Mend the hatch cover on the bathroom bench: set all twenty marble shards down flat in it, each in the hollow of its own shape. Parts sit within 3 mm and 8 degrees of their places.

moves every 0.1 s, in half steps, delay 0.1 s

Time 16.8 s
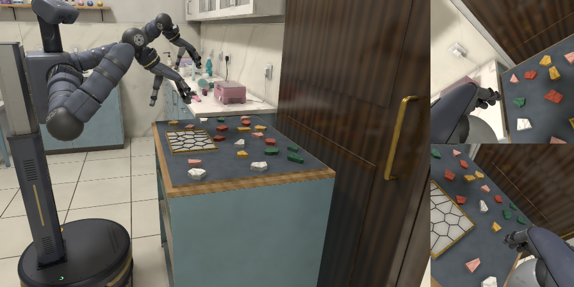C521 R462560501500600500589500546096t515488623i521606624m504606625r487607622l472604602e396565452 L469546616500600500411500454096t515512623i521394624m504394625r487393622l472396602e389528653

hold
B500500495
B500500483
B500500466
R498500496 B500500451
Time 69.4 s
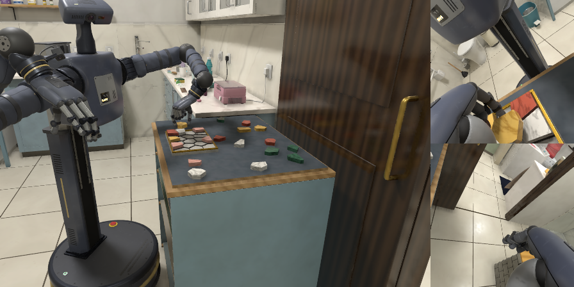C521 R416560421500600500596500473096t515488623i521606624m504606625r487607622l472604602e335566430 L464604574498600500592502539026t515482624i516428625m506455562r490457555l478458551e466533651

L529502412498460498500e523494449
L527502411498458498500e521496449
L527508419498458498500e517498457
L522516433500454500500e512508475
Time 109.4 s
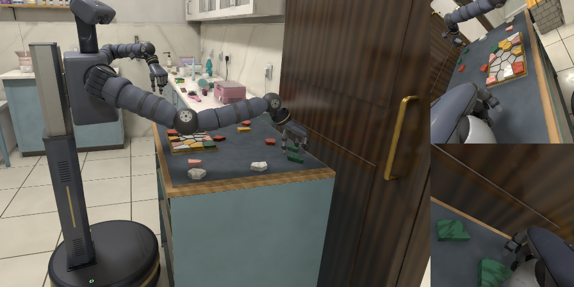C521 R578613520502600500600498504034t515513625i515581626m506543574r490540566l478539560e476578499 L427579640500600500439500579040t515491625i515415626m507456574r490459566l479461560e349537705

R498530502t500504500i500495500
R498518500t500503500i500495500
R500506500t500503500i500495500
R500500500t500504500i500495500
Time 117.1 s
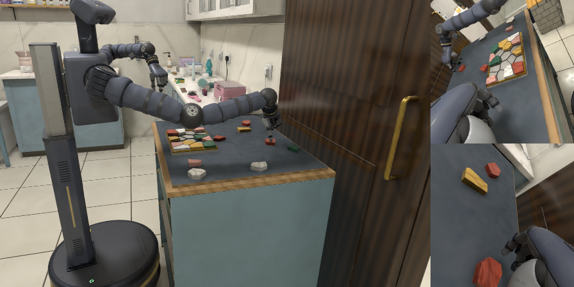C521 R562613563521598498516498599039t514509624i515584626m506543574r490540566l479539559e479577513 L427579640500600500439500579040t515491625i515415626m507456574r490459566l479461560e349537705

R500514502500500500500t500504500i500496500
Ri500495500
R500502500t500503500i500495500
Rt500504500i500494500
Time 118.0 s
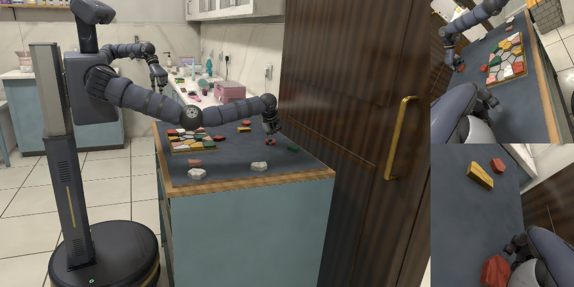C521 R562617564521598498515498599029t515515624i515575626m506543573r490540566l479539559e478578513 L427579640500600500439500579040t515491625i515415626m507456574r490459566l479461560e349537705

R496472500500496500500i501489498m500500497r500500497
R490450497500490500500t501514498i501488498m500500497r500500497l501501497
R472444494500480500500m500500497r500500497
R446454491500470500500m500500497r500500497l500500498
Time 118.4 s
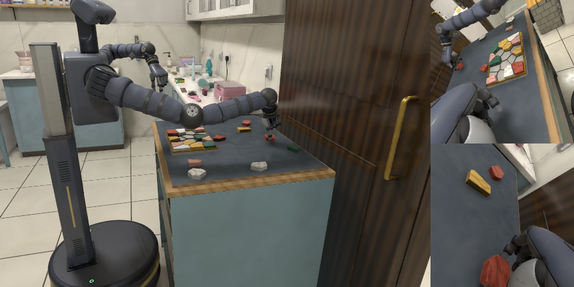C521 R559609563521598500508498600028t515516624i515574625m506544569r490540561l479540555e479576511 L427579640500600500439500579040t515491625i515415626m507456574r490459566l479461560e349537705

R425466487500464500500t500513498m500500497r500500497l500500498
R409476485500462500500
R397488482500462502500m500500497r500501497l500501498
R389496481500464502500
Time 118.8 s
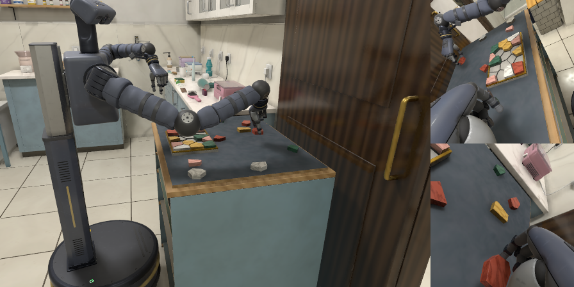C521 R544604561522598505485499599027t515516624i515574625m506544566r490540559l479540553e476580503 L427579640500600500439500579040t515491625i515415626m507456574r490459566l479461560e349537705

R387500483500464502500e466526436
R389502483500462502500m500501498r499501499l500501499
R389502483500462502500
R389502483500462502500
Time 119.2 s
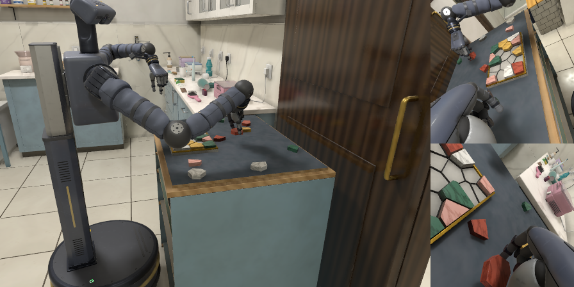C521 R521604558520598510459499591028t515516624i515574625m506544563r490541557l478541552e469586490 L427579640500600500439500579040t515491625i515415626m507456574r490459566l479461560e349537705

R389500481500464502500r500502499
R391502481500464504500
R401508484500462504500
R413516487500462502500
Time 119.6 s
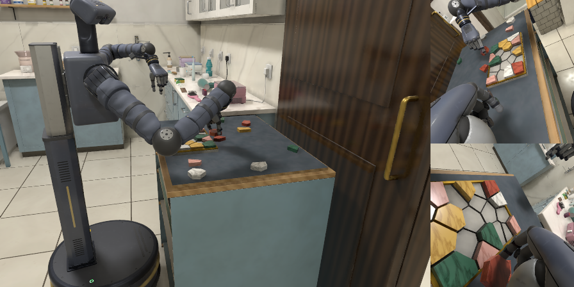C521 R497604554516598514436499577028t515516624i515574625m506545563r490543556l478541551e461588480 L427579640500600500439500579040t515491625i515415626m507456574r490459566l479461560e349537705

R434524490500464502500
R454528493500468502500
R476520499502480502500
R492508500
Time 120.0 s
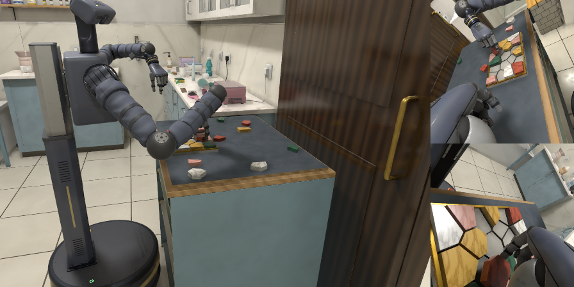C521 R485609553512598518419499559028t515516624i515574625m506545563r490543556l478541551e457590476 L427579640500600500439500579040t515491625i515415626m507456574r490459566l479461560e349537705

hold
hold
R496508504495500490500
R494516506489500477500
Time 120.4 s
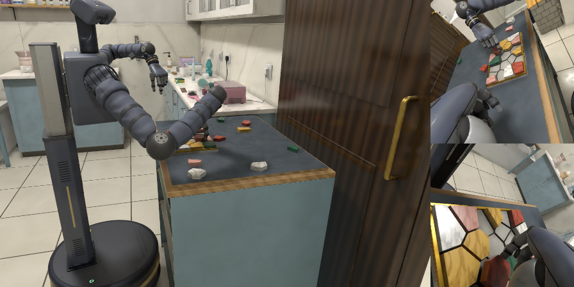C521 R484610553512598518419499558028t515516624i515574625m506545563r490543556l478541551e457591476 L427579640500600500439500579040t515491625i515415626m507456574r490459566l479461560e349537705

R492516504488500473500
R494512502489500475500
R498508500493500486500
R500504500
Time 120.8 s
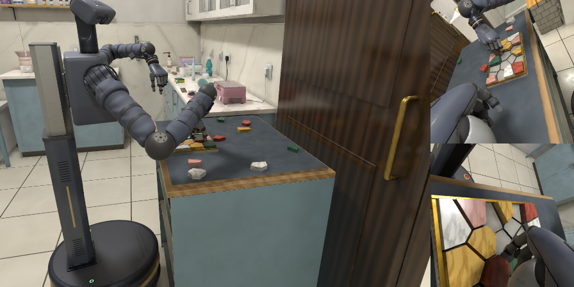C521 R484613553529595510420518557028t514516624i515574625m506545563r490543556l478541551e456590475 L427579640500600500439500579040t515491625i515415626m507456574r490459566l479461560e349537705

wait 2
Rt501506499i501493499
R500500502t500501500i500500501
Rt500499500i500502500
R502494500t500497500i500503500
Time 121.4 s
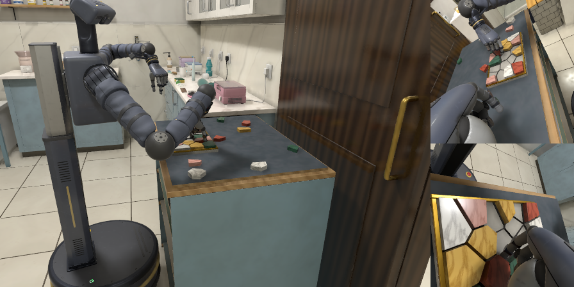C521 R484613554530595509420519557029t514516624i515576626m506545563r490543556l478541551e456590475 L427579640500600500439500579040t515491625i515415626m507456574r490459566l479461560e349537705

R502472496500498502500t500496500i500503499
R501452490498494502500t500494500i500507500m500499503r500499502l500499501
R499454476498488506500t500496500m500499506r500497503l500499504e515464489
R499472456497482512500i500504500m500500507r500499505l500499503e506452470
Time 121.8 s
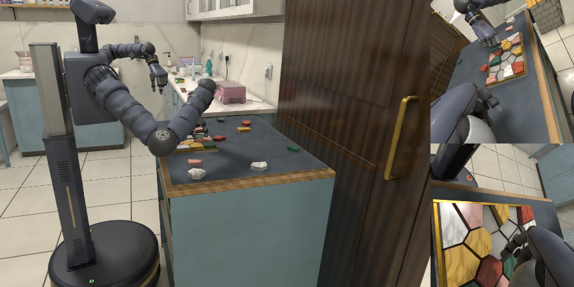C521 R484606552528595509418519555036t514511624i515581626m506544564r490542557l478541552e458588475 L427579640500600500439500579040t515491625i515415626m507456574r490459566l479461560e349537705

R500488434495478514500t501500500m500500506r500499503l501499505e493444453
R499496420493478514500m500500506r500500502l500500503e483448451
R497500412493478514500r500500502l500500503e477454453
R496502408493476514500r500500502l500500502e475450452
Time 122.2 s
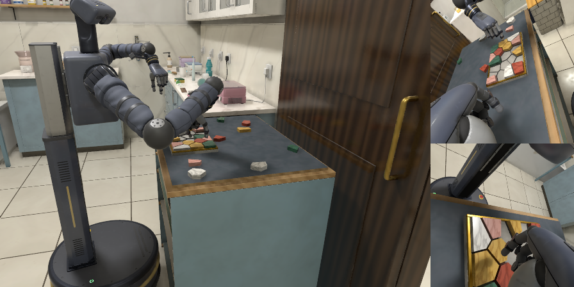C521 R483604538517598509409512541038t515510624i515584626m506543572r490541561l478540557e457577467 L427579640500600500439500579040t515491625i515415626m507456574r490459566l479461560e349537705

R498508406493476514500r500500502e473454456
R500514408491478513500r500500502e474466466
R497522416489478513500r500500502l501500501e481478479
R498524428489476511500r500500502e489480485
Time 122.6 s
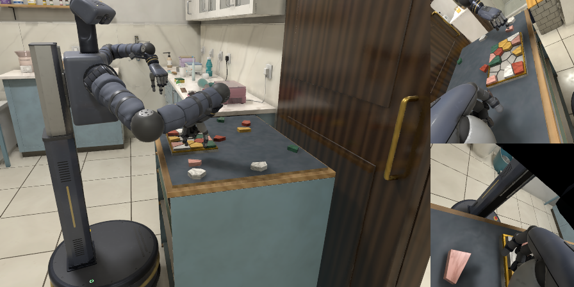C521 R482606518506600507403504524038t515510624i515584626m506544574r490541564l478540558e451568458 L427579640500600500439500579040t515491625i515415626m507456574r490459566l479461560e349537705

R499528446489476509500r500500502e498490496
R500528464491480510500l500499501e504498502
R499518482494488506500r500499501
R500506494
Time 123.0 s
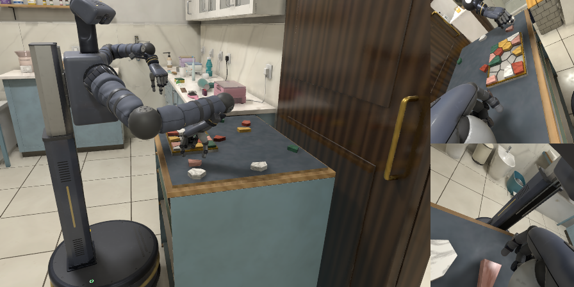C521 R481612507498600501400498509038t515510624i515584626m506544574r490541566l479539560e450566456 L427579640500600500439500579040t515491625i515415626m507456574r490459566l479461560e349537705

hold
R500500502500500500500
R500502502t500504500i500496500
R502516502t500505500i500495500
R502530502t500505500
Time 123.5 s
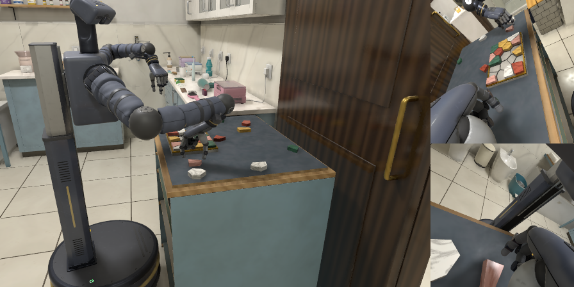C521 R481612507498600500400498508037t515511624i515583626m506544574r490540566l478539560e451566457 L427579640500600500439500579040t515491625i515415626m507456574r490459566l479461560e349537705

R500528500t500504500i500495500
R500516500t500504500i500495500
Ri500495500
Rt500499500i500498500
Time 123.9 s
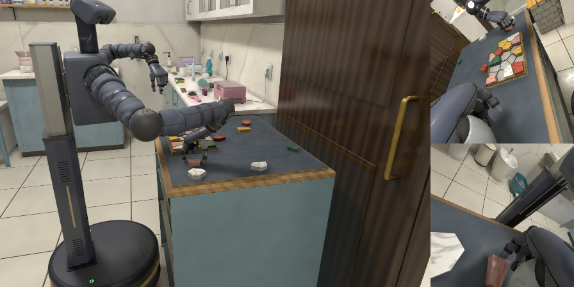C521 R481617507498600500400498508029t515516624i515577626m506544574r490540566l478539560e451567457 L427579640500600500439500579040t515491625i515415626m507456574r490459566l479461560e349537705

Rt500503500i500495499l501500499
Rt500508499i501491498m500500498r500501498l501500498
Rt501512498i502489498m500500497r500500497l501500497
Rm500500497r500500497
Rt501513498i501489498m500500497r500500497l501500497
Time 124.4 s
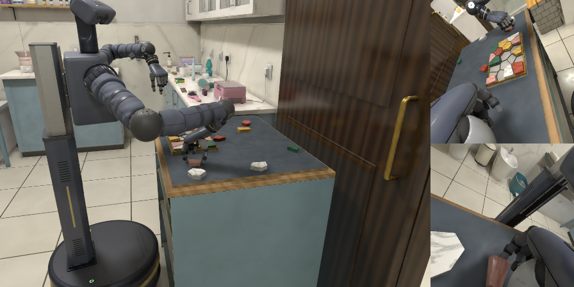C521 R481617507498600500400498508027t515517624i515574625m506544572r490540564l479539558e451568457 L427579640500600500439500579040t515491625i515415626m507456574r490459566l479461560e349537705

R500496500m500500497r500500497
R500474502500502500500m500500497r500500497l501501497
R500450508500508500500m500500497r500500497
R500444530500518500500e510486505
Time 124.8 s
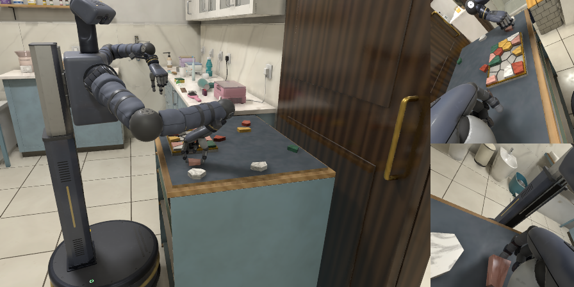C521 R481615507498600500400498508026t515517624i515574625m506544568r490540561l479539555e451567457 L427579640500600500439500579040t515491625i515415626m507456574r490459566l479461560e349537705

R501452554500526500500m500500497r500501497l500500498e519490513
R503466578500530500500
R502478594500532500500m500500497l500501498
R504488604500532500500
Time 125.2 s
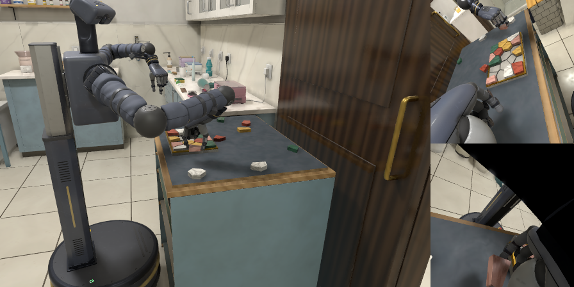C521 R482605518498600500403498525026t515517624i515574625m506544565r491541558l479540553e455566460 L427579640500600500439500579040t515491625i515415626m507456574r490459566l479461560e349537705

R504496608500532500500m500501498r499501499l500501499
R503500612502534500500
R503500612502534500500
R503498612502532498500r500502499l500501499
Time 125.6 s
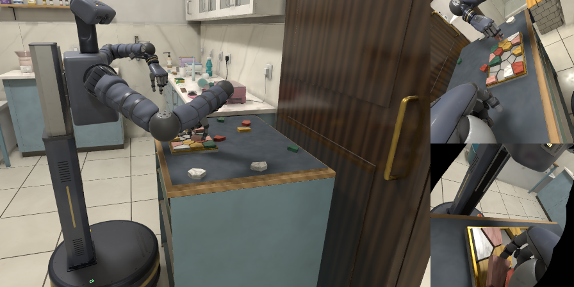C521 R483604541498600500412498547027t515517624i515574625m506544563r490541557l479541551e463573471 L427579640500600500439500579040t515491625i515415626m507456574r490459566l479461560e349537705

R501500612500532498500
R503500610500532500500
R504502608502532500500
R504508600502532498500e521510555
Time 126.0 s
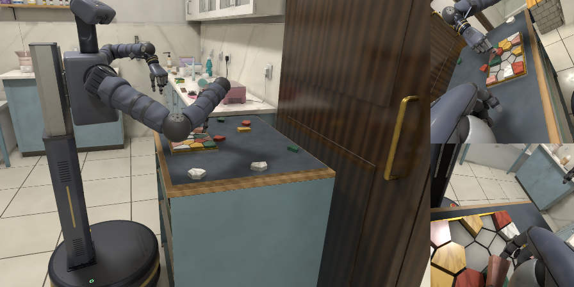C521 R484604564498600500425498567027t515517624i515574625m506545563r490543556l478542550e470578485 L427579640500600500439500579040t515491625i515415626m507456574r490459566l479461560e349537705

R501514584502538498500
R501510548500566498500
R501506514500594500500
R500502496502606498500
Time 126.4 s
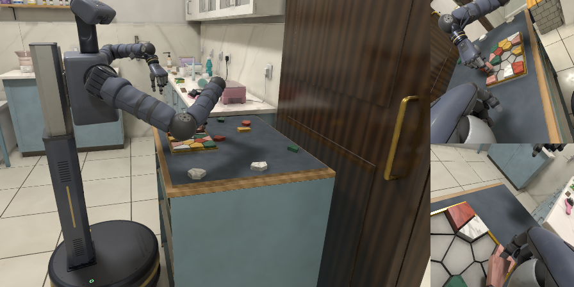C521 R484606582499600500459499591027t515517624i515574625m506545563r490543556l478542550e471580489 L427579640500600500439500579040t515491625i515415626m507456574r490459566l479461560e349537705

R498500496502604498500
R498500498502602498500
R500500502500602500500
R500500502500606500500
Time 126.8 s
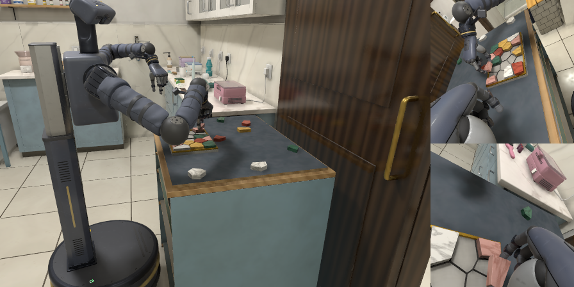C521 R484606582501600501524498597027t515517624i515574625m506545563r490543556l478542550e467580482 L427579640500600500439500579040t515491625i515415626m507456574r490459566l479461560e349537705

R500500500500610500500
R502500500500614500500
R502500500500614500500
R499506512500592498500e522516601
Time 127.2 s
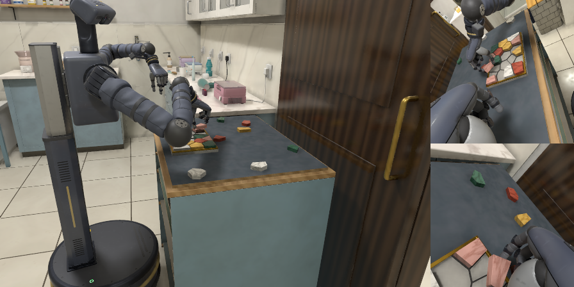C521 R484606582501600501586498551027t515517624i515574625m506545563r490543556l478542550e470586493 L427579640500600500439500579040t515491625i515415626m507456574r490459566l479461560e349537705

R498520526498560498500e519498579
R503522524496530500500e513496551
Re505500522
hold
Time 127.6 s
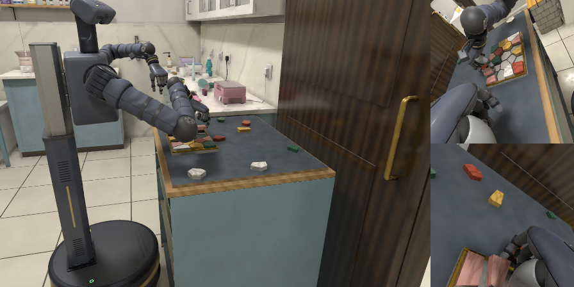C521 R485609586503600500600497505027t515517624i515574625m506545563r490543556l478542550e474588509 L427579640500600500439500579040t515491625i515415626m507456574r490459566l479461560e349537705

R498498500500500500500
R498500500
hold
R500506500500500498500
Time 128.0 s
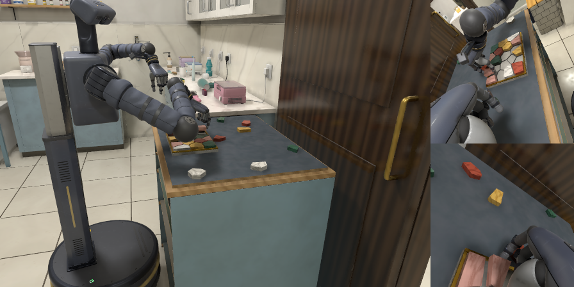C521 R485609586502600500600498504027t515517624i515574625m506545563r490543556l478542550e474588510 L427579640500600500439500579040t515491625i515415626m507456574r490459566l479461560e349537705

R496516500500502494500
R496522500502502492500
R496522500502502492500
R498514498502500494500
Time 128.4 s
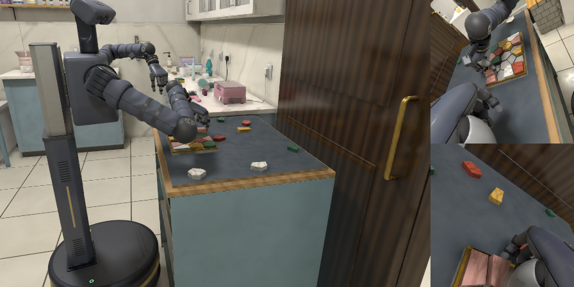C521 R484612586506600501600494503027t515517624i515574625m506545563r490543556l478542550e473590510 L427579640500600500439500579040t515491625i515415626m507456574r490459566l479461560e349537705

hold
hold
hold
hold
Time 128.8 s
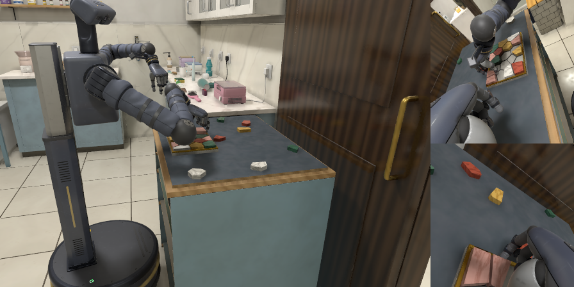C521 R484614586508600502600492503027t515518624i515574625m506545563r490543556l478542550e472590508 L427579640500600500439500579040t515491625i515415626m507456574r490459566l479461560e349537705

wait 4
Rt501506499i501494499
Rt500501500i500499500
R502498500t500498500i500502500
R502494500t500497500i500503500
R502472500t500496500i500504500
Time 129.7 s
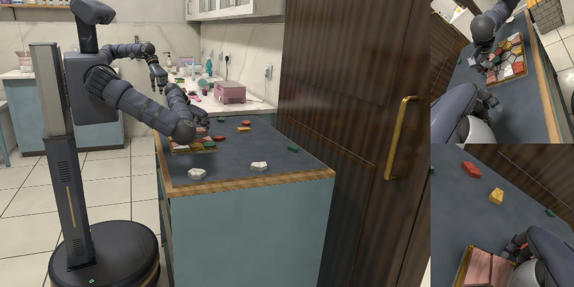C521 R484614586508600502600492503030t515516624i515576625m506545563r490543556l478542550e472590509 L427579640500600500439500579040t515491625i515415626m507456574r490459566l479461560e349537705

R506452502500498500500t500493500i500508500m500499503r500499502l500499501e522460507
R521452509500494502500t500489500i500512500m500499506r500497503l500498505e530436502
R541464514498492502500i500510500r500499505l500499504e526440496
R563482522500490502500m500500506r500499503l501498504e514462497
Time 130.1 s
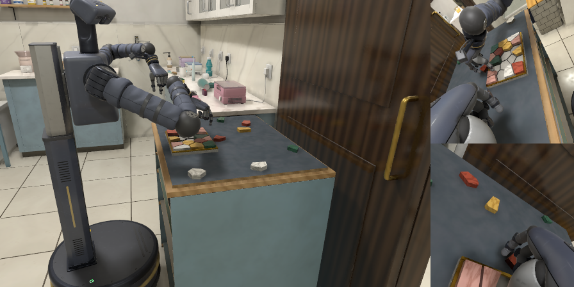C521 R487605587508600502600492506042t515507624i515586625m506544567r490541558l478540553e476583509 L427579640500600500439500579040t515491625i515415626m507456574r490459566l479461560e349537705

R577494527500490502500m500500506r500501505l501499504e508478500
R584498531500490502500i500501500r500499505l501499504
R586500533500490502500m500500503r500499505l500500504
R590500533500490502500l500500502
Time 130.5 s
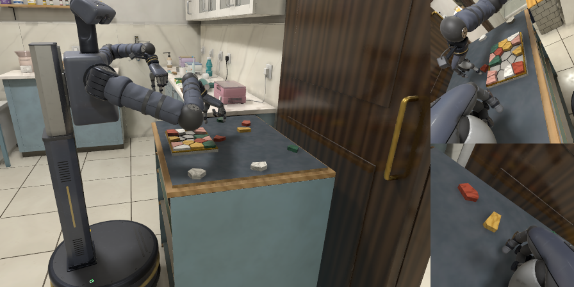C521 R504604593505600501599494513048t515503624i515590625m506543573r490541564l479539558e478577510 L427579640500600500439500579040t515491625i515415626m507456574r490459566l479461560e349537705

R590500533500490502500
R590508533500490502500
R588516531500490500500
R580524529500490500500
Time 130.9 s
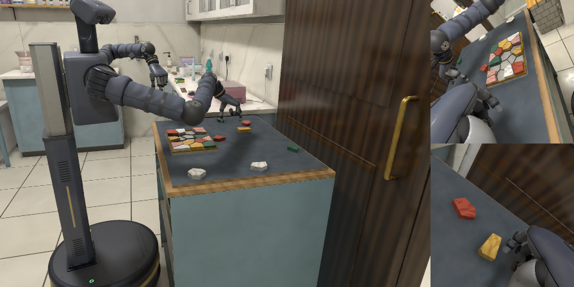C521 R523605600503600501598497520048t515503624i515590625m506543574r490540566l479539559e480575516 L427579640500600500439500579040t515491625i515415626m507456574r490459566l479461560e349537705

R571526526500490500500
R553528519500490500500
R537528514500492500500
R520520507500496500500
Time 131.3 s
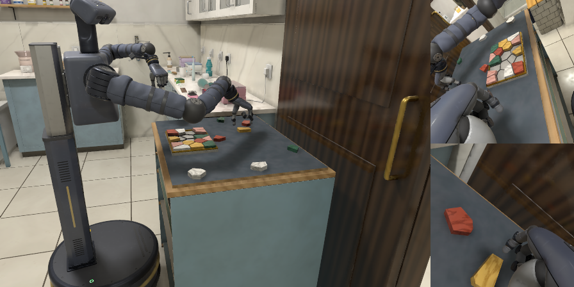C521 R536610604502600500596498527048t515503624i515590625m506543574r490540566l479539559e480574523 L427579640500600500439500579040t515491625i515415626m507456574r490459566l479461560e349537705

hold
hold
hold
R498518498t500506500i500494500
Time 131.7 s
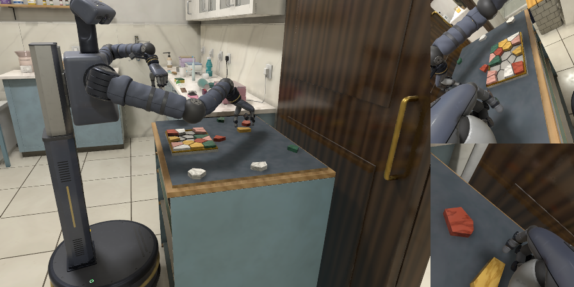C521 R538612605502600500596498528048t515503624i515590625m506543574r490540566l479539559e480575524 L427579640500600500439500579040t515491625i515415626m507456574r490459566l479461560e349537705

R498532498500498500500
R498528498t500506500i500494500
R500514500t500505500i500494500
Rt500505500i500495500
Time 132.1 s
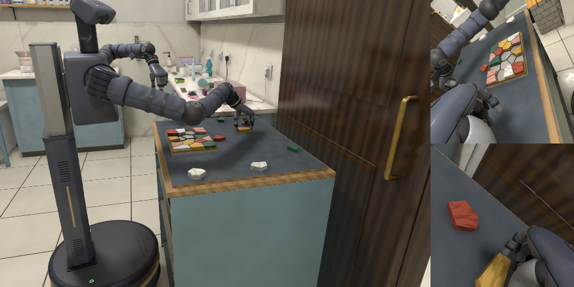C521 R538617605502600500596498529039t515509624i515584625m506543574r490540566l479539559e479577524 L427579640500600500439500579040t515491625i515415626m507456574r490459566l479461560e349537705

Rt500500501i500499500
Rt500504500i500496500
Rt500509500i501491500m500500497r500500498l500500498
Rt500513499i501488499r500500497l501500497
Rm500500497
Rt501513499i501488499m500500497r500500497l501501497
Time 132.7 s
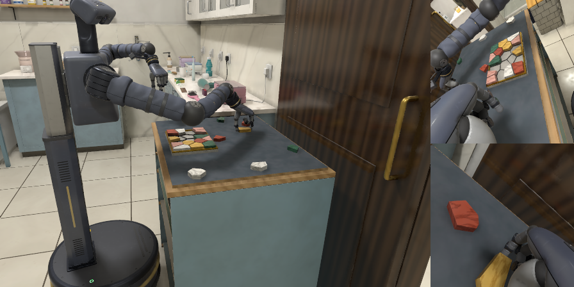C521 R538617605502600500596498529036t515511624i515581625m506544572r490540564l479539558e479577524 L427579640500600500439500579040t515491625i515415626m507456574r490459566l479461560e349537705

R500496500m500500497r500500497
R498474498m500500497l500500498
R492450496500502500500m500500497r500500497l500500498
R477444487
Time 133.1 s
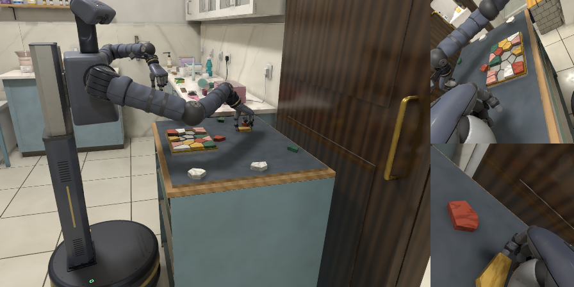C521 R537614605502600500596498529036t515511624i515581625m506544568r490540561l479540555e480575524 L427579640500600500439500579040t515491625i515415626m507456574r490459566l479461560e349537705

R457452477500502500500m500500497r500501497l500501498
R440464468500502500500e503492456
R428476460500504500500
R419490455m500501498r499501499l500501498
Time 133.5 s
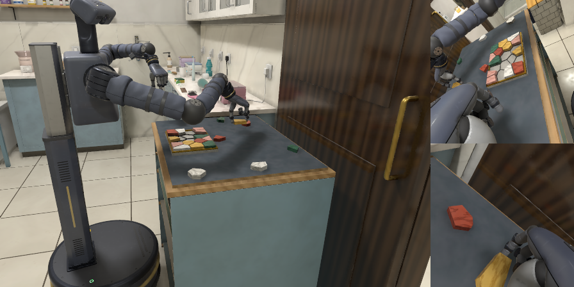C521 R529605601502600501596498528036t515511624i515581625m506544565r491541558l479540553e480574518 L427579640500600500439500579040t515491625i515415626m507456574r490459566l479461560e349537705

R413498453500502502500
R411500453500502502500
R411500453500504502500r500501499e489506453
R413500453
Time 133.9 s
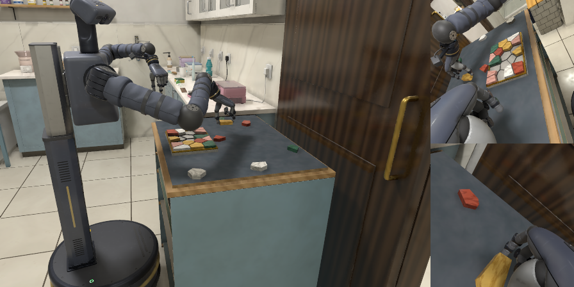C521 R511604591503600501597497526037t515511624i515581625m506545563r490541557l478541551e478577506 L427579640500600500439500579040t515491625i515415626m507456574r490459566l479461560e349537705

R413502453498502502500
R420510457498504502500
R432518464
R448524473500502502500
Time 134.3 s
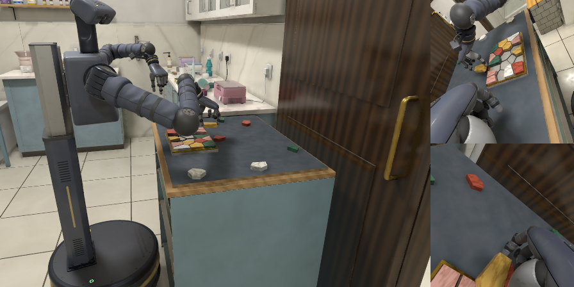C521 R493604582502600501597497523037t515511624i515581625m506545563r490542556l478541551e475578497 L427579640500600500439500579040t515491625i515415626m507456574r490459566l479461560e349537705

R463528480500502502500
R481520491
hold
R500500500
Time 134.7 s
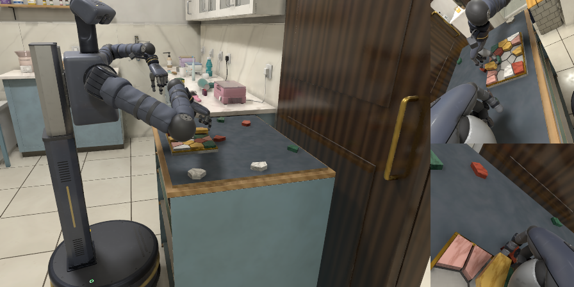C521 R485609577502600501598498522037t515511625i515581625m506545563r490542556l478541551e472582494 L427579640500600500439500579040t515491625i515415626m507456574r490459566l479461560e349537705

hold
R500500500
R498508498500500498500
R496518498500500496500
R496522498502500496500e495504490
